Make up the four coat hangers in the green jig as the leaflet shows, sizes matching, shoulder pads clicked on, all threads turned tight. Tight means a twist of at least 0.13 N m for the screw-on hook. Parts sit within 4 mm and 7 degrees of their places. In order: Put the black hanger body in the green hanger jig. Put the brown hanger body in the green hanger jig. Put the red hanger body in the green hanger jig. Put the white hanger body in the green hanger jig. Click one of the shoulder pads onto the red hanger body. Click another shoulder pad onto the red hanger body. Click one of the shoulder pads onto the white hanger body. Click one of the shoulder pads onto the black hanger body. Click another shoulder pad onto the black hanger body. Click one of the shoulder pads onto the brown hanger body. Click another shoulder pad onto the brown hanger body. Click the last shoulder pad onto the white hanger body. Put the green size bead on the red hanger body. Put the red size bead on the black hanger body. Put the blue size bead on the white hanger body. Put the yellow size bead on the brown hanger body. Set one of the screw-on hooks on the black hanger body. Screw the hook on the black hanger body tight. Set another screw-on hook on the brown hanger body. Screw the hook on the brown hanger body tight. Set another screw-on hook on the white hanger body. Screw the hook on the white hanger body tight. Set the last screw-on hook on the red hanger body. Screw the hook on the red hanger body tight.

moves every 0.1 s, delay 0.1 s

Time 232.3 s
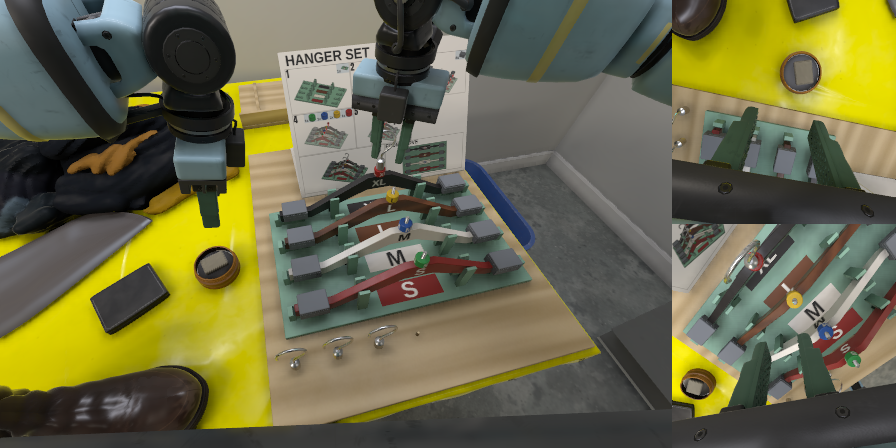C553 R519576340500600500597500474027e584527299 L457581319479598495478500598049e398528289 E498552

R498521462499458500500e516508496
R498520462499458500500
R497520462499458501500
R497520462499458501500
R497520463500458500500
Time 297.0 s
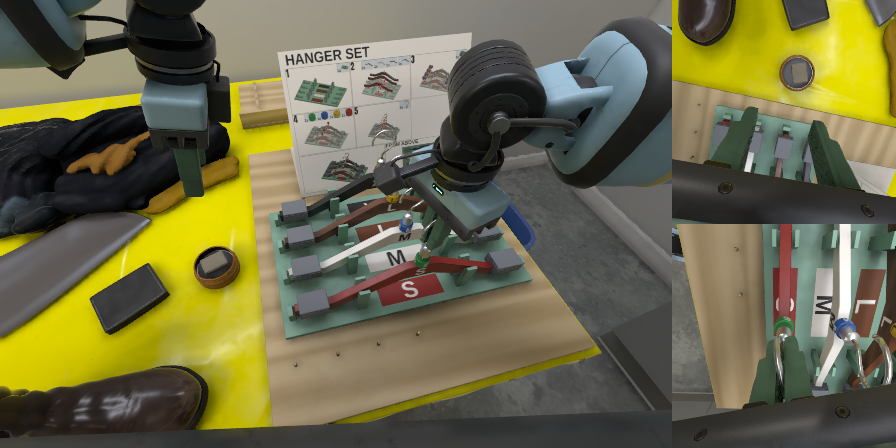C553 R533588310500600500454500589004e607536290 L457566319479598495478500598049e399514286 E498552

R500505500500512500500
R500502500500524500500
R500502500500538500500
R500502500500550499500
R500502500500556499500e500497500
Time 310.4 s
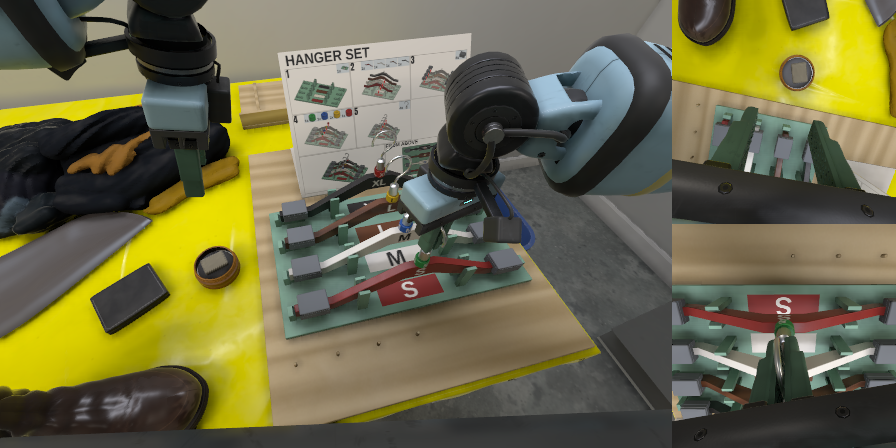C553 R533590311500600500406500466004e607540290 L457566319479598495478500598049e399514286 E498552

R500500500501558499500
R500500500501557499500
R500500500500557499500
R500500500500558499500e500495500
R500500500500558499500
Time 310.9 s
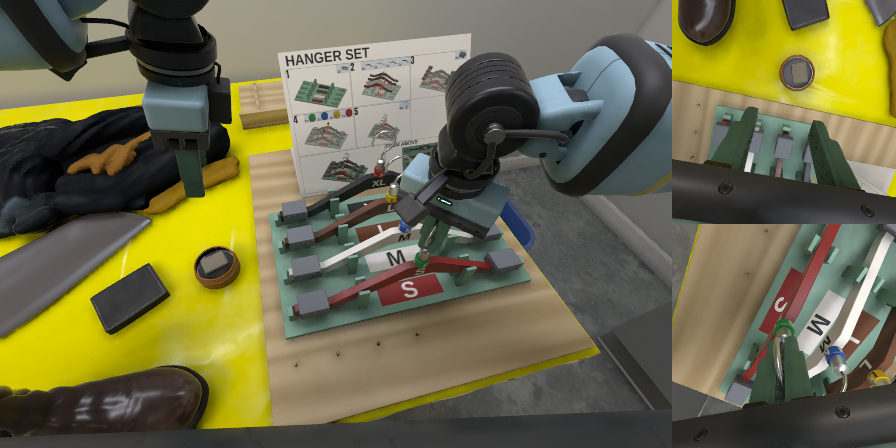C553 R533591311500600500425500566004e607539290 L457566320479598495478500598049e399514286 E498552

R500500500500557499500
R500500500500557499500
R500500499500557499500e500497500
R500500499500558499500
R500500500500558499500
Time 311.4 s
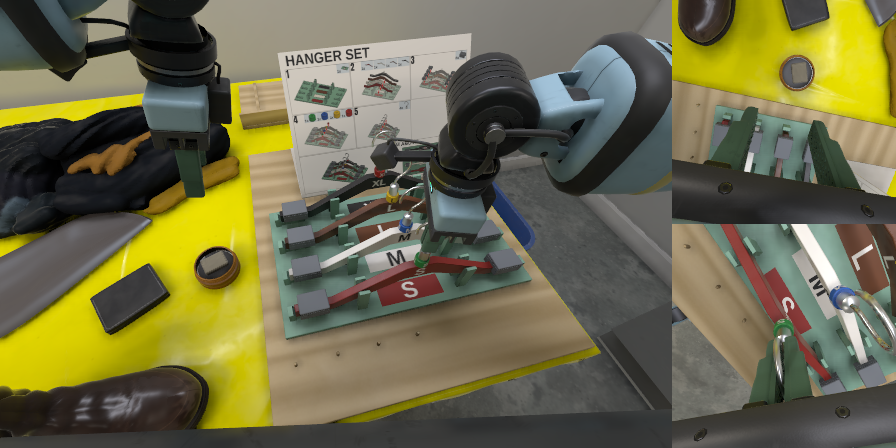C553 R533590311499600500531500595004e607537289 L457566319479598495478500598049e399514286 E498552

R500500500500557499500
R500500500500557499500e497495501
R500500500500557499500
R500500500500558499500
R500500500500558499500
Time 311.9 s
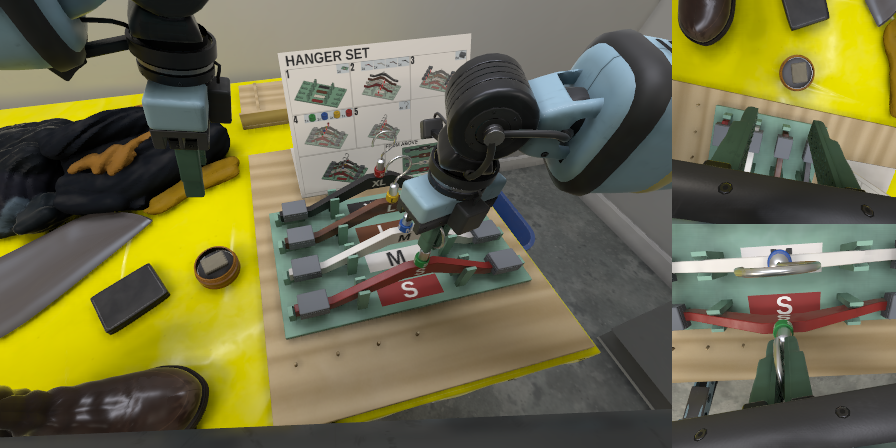C553 R533591311500600500598500519004e607536290 L457566320479598495478500598049e399514286 E498552

R500500499500557499500e500495500
R500500499500557500500
R500500500500557500500
R500500500500558500500
R500500500500558500500e499496500
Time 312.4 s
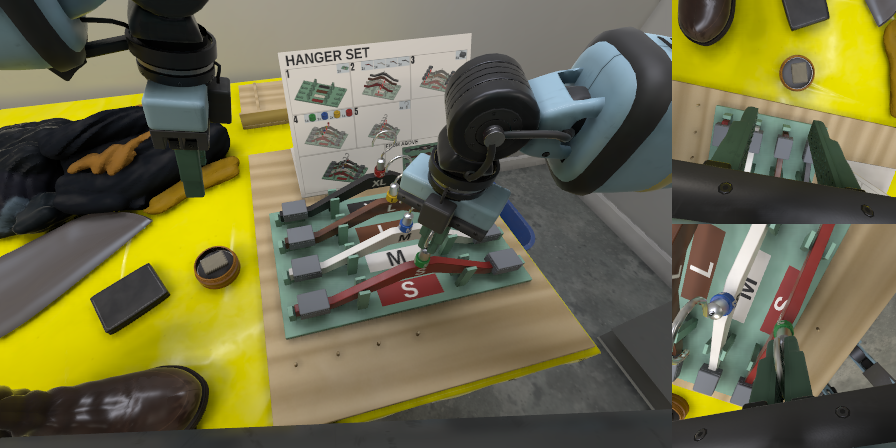C553 R533591311500600500564500423004e607535290 L457566319479598495478500598049e399514286 E498552

R500500500500553500500
R500500500500534500500
hold
hold
hold
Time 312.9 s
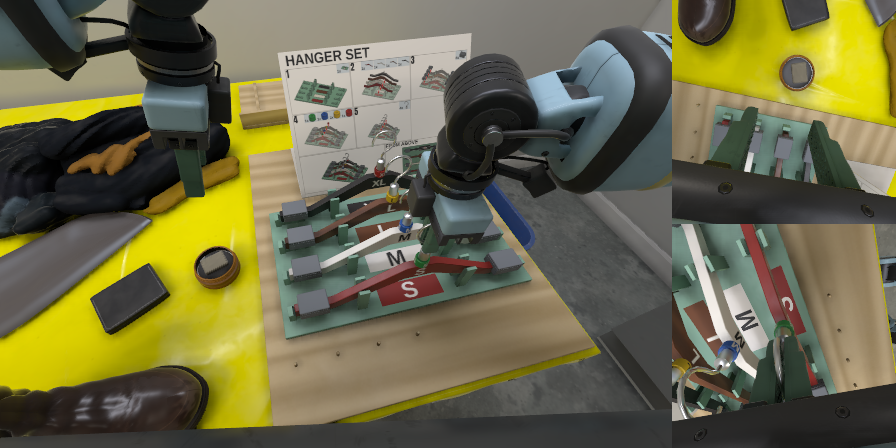C553 R533591311501600500507500400004e607534290 L457566319479598495478500598049e399514286 E498552

hold
hold
hold
R501500500
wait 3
R500500500499499500540
R500500500499498500540
R500500500500495500540
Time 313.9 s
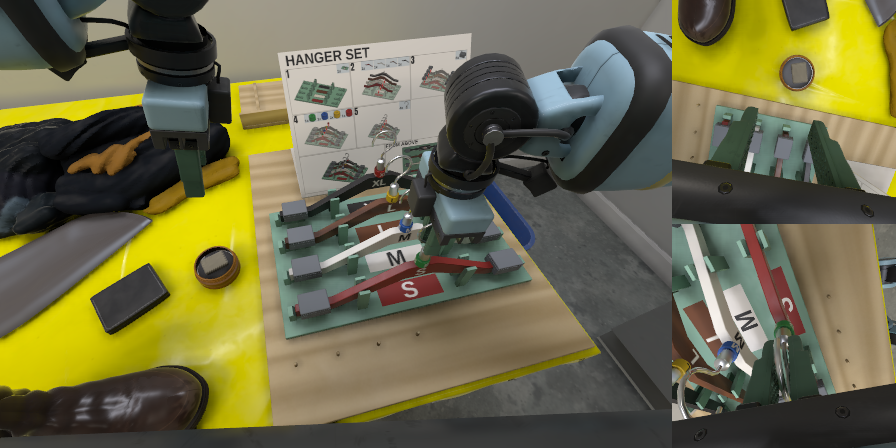C553 R533591311501600500509500400025e607534290 L457566319479598495478500598049e399514286 E498552

R500500500500491501532
R500500500500481501500
R500500500500471500500
R500500500500459500500
R499500500500451501500e500500500
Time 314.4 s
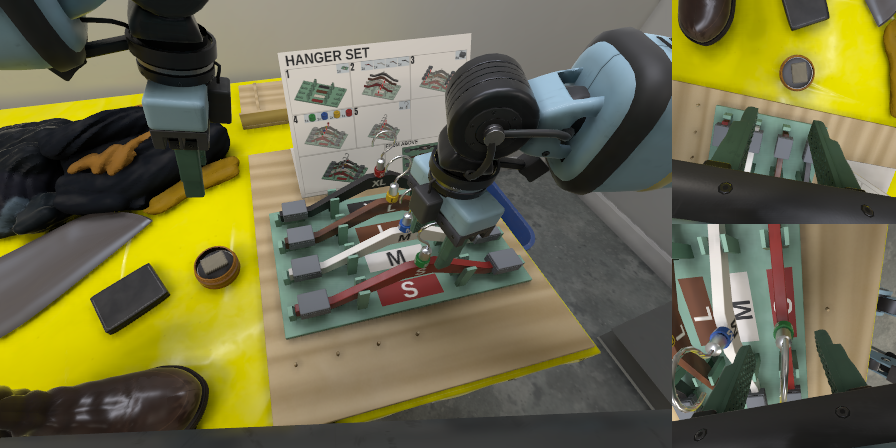C553 R533591310500600500542500409057e607535290 L457566319479598495478500598049e399514286 E498552

R500500500500448501500
R500500500500447500500
R500500500500446500500
R500500500500446500500e500500500
R500500500500446501500
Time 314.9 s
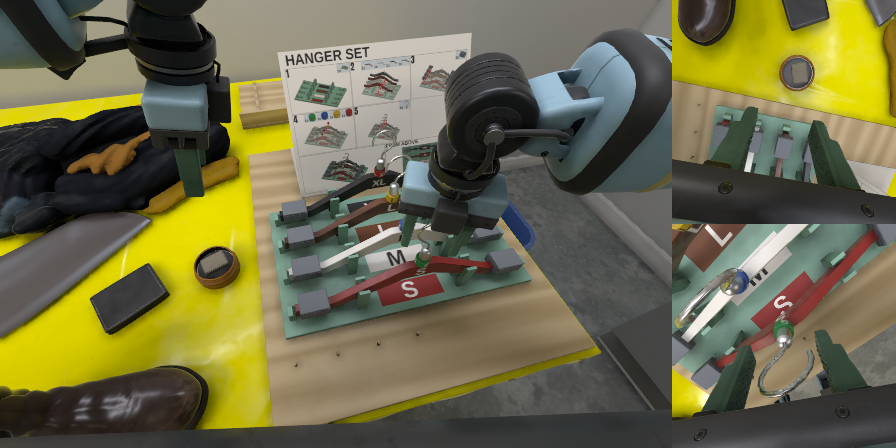C553 R533591310500600500599500484057e607536290 L457566319479598495478500598049e399514286 E498552

R500500500500446501500
R500501500499447500500
R500500500500447500460e500499500
R500500500500446501460
R500499500500450501460
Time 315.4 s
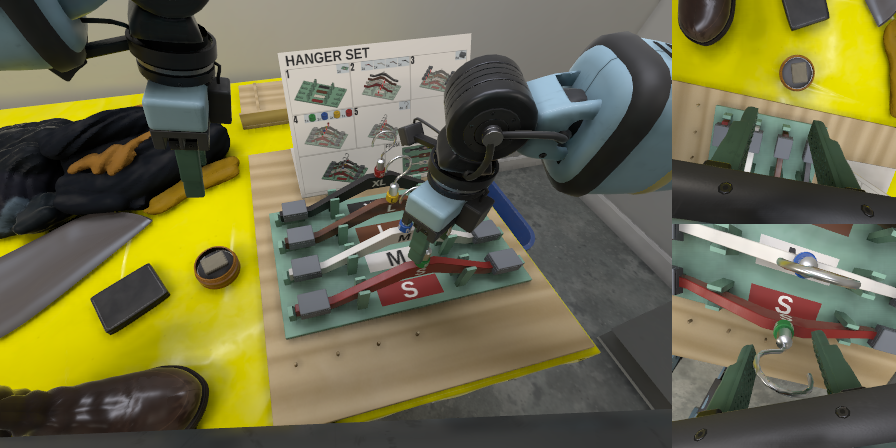C553 R533591311500600500559500581037e607537290 L457566320479598495478500598049e399514286 E498552

R500500500500471500463
R500500500500494500500
R500501500500512500500
R500501500500525500500
R500501500500540500500e500498500
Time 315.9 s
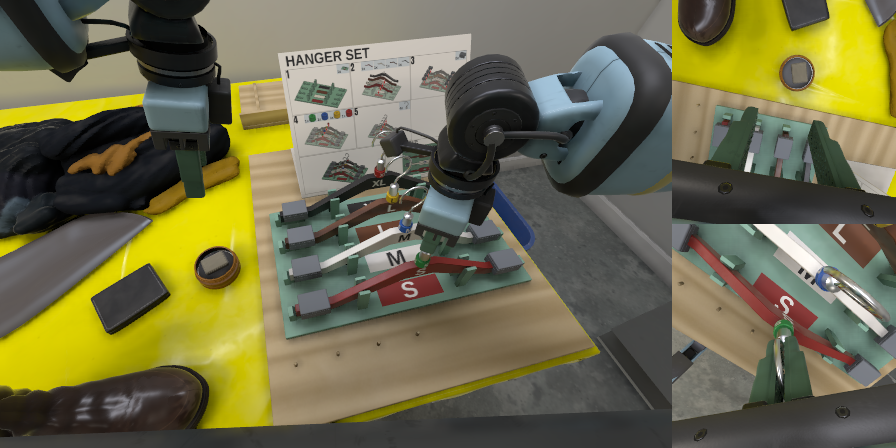C553 R533591311500600500548500588004e607538290 L457566320479598495478500598049e399514286 E498552

R500501500500551499500
R500501500500556499500
R500501500500557499500e500497500
R500501500500557499500
R500501500500557499500
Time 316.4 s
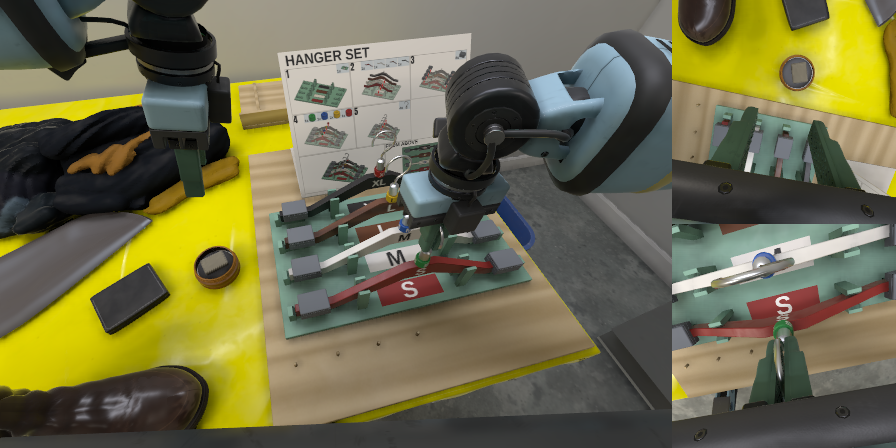C553 R533591311500600500600500500004e607536290 L457566320479598495478500598049e399514286 E498552

R500501500500557499500e500496500
R499501499500558499500
R499501499500558499500
R499501500500555499500
R500501500500545499500
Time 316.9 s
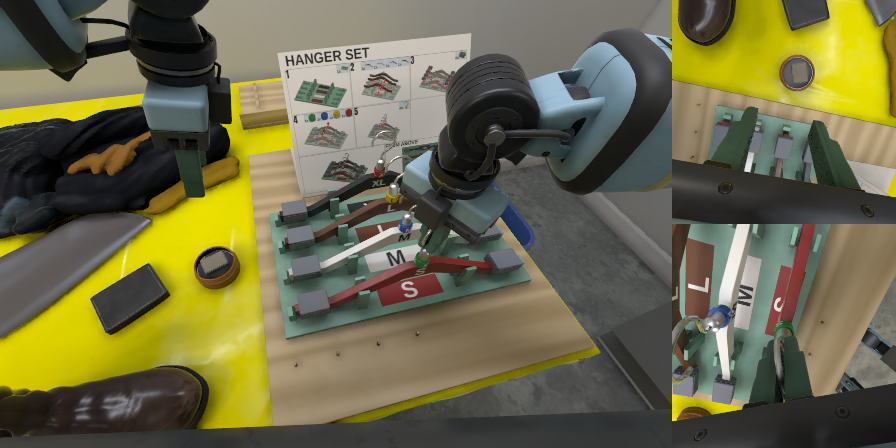C553 R533591311500600500558500418004e607535289 L457566320479598495478500598049e399514286 E498552

R500501500500533499500e500496500
R500501500500518499500
hold
hold
R500501500500501500520
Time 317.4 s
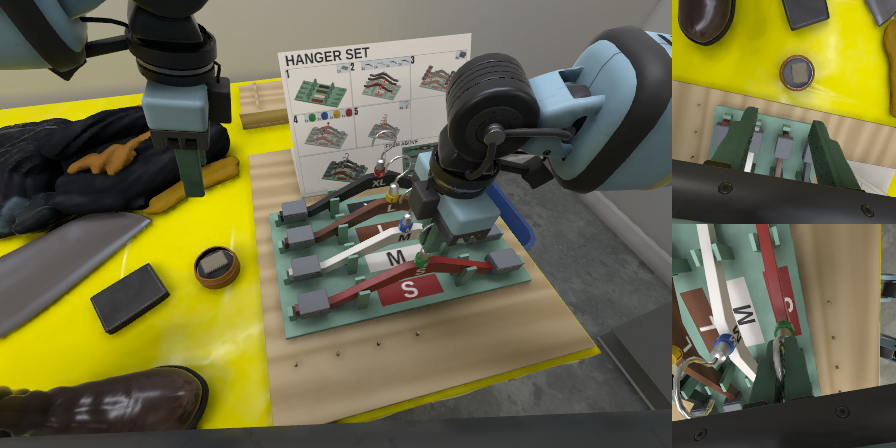C553 R533591311500600500522500402004e607534289 L457566319479598495478500598049e399514286 E498552

hold
hold
hold
R500499500
R500493500
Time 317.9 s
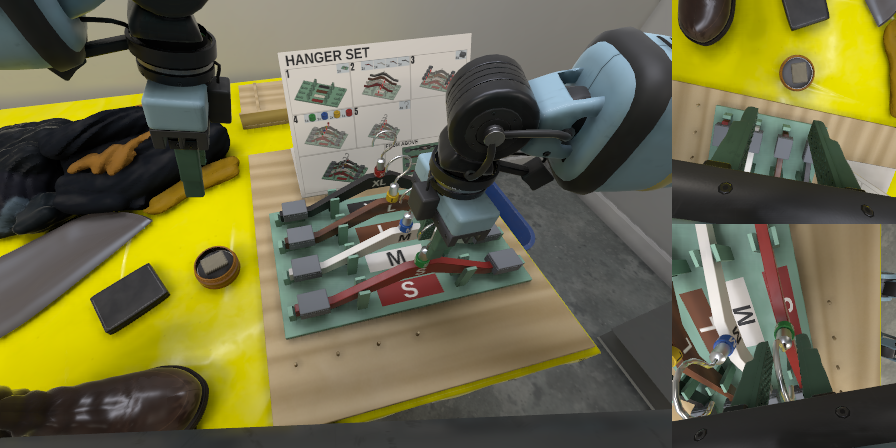C553 R533591311500600500521500402024e607534289 L457566319479598495478500598049e399514286 E498552

R500484500
R501472499
R505462497500500500516
R514461492
R522464487
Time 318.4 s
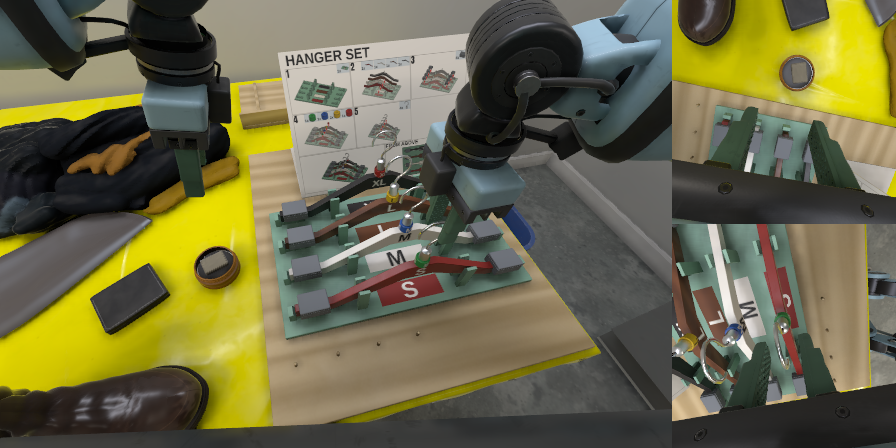C553 R535578310500600500521500402035e608529288 L457566319479598495478500598049e399514286 E498552

R528468484
R529474483499499500500
R522482487
R513489492
R506496497500500500500
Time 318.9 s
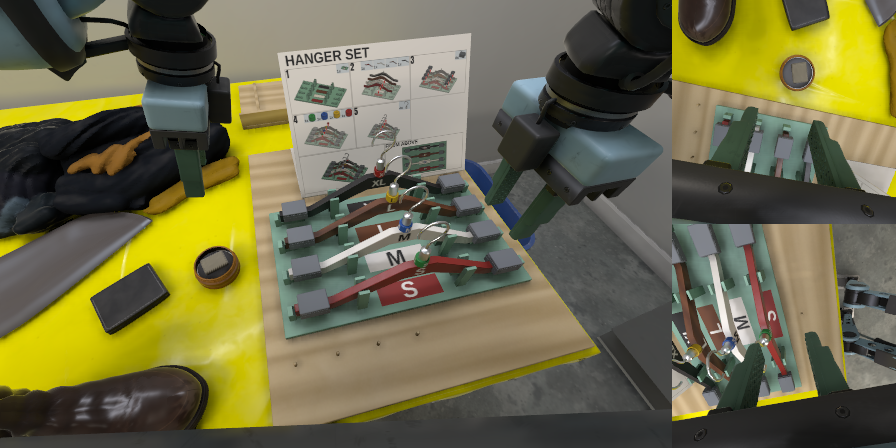C553 R548564301500600500522500402040e620524278 L457566319479598495478500598049e399514286 E498552

hold
R500500500
hold
hold
hold
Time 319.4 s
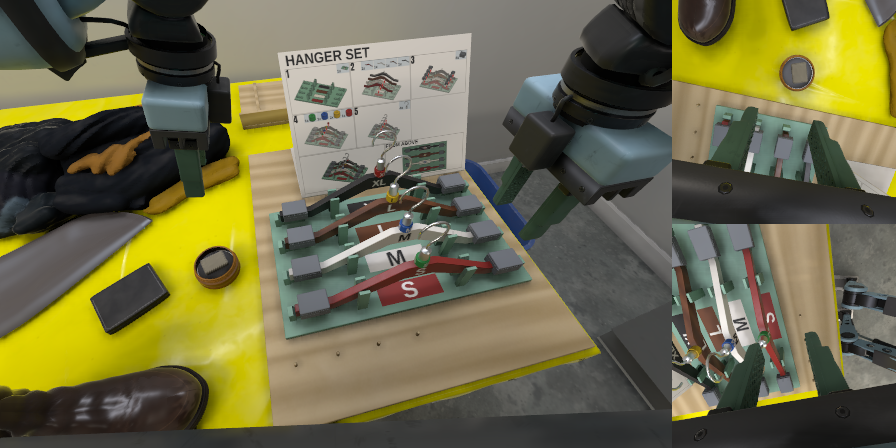C553 R548563301500600500522500403040e620524277 L457566319479598495478500598049e399514286 E498552

hold
hold
hold
hold
